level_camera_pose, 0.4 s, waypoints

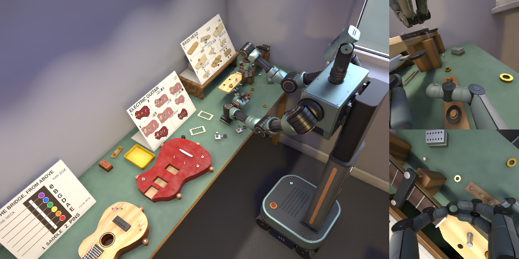R 263 1334 1665, 8 96 25, 12 24 -96, 15, tips 0 -19 130, 12 14 131, -12 12 131. L 266 1436 1575, 59 19 78, 73 29 -62, 55, tips 0 -28 107, 12 -101 131, -12 -100 131. Base. Camera 1497, -4 74 67, 100 6 0
R566834666508596525512524404015t500500500i500500500m500500500 L567859644559519578573529438055t500500500i500500500m500500500 B500500500

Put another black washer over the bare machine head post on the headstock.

R548825665499598520541519411001t500502498i500498499m500497498 L566859644559519579573530438057i500495495
